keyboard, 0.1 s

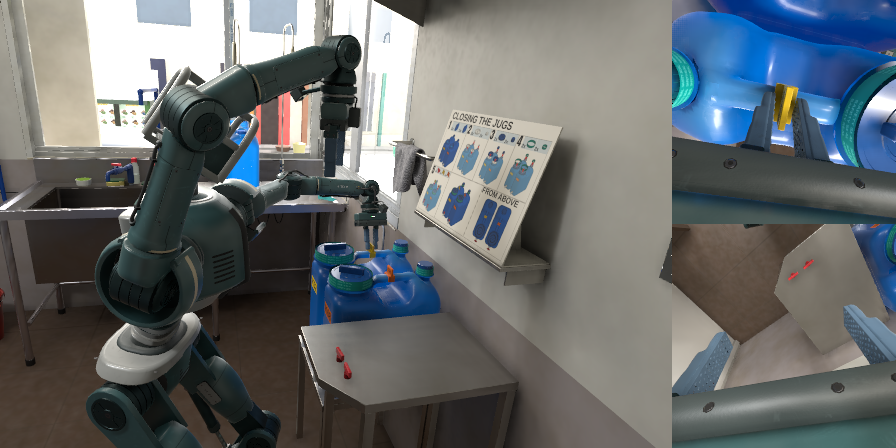R 6 166 864, 0 100 0, 14 0 99, 110. L 161 572 1474, 9 94 -32, -96 0 -26, 19. Base. Camera 1482, 2 32 95, 100 -6 0

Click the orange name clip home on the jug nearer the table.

L> a2 r10 w8
